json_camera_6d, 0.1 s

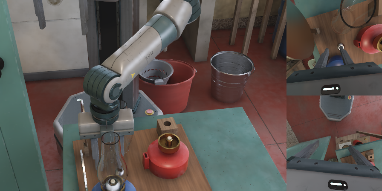R -247 -211 1166, -2 78 63, 97 16 -18, 128. L -91 178 995, -1 78 62, 99 -8 12, 47. Camera 1604, 2 -78 -63
{"right": {"position": [-0.247, -0.211, 1.166], "rotation": [0.240, -0.607, 0.758, 0.971, 0.163, -0.177], "gripper": 0.128}, "left": {"position": [-0.091, 0.178, 0.995], "rotation": [-0.142, -0.620, 0.772, 0.990, -0.080, 0.118], "gripper": 0.047}}

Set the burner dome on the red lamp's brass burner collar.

{"right": {"position": [-0.247, -0.211, 1.166], "rotation": [0.240, -0.606, 0.759, 0.971, 0.163, -0.177], "gripper": 0.128}, "left": {"position": [-0.061, 0.183, 1.005], "rotation": [-0.142, -0.621, 0.771, 0.990, -0.079, 0.119], "gripper": 0.047}}
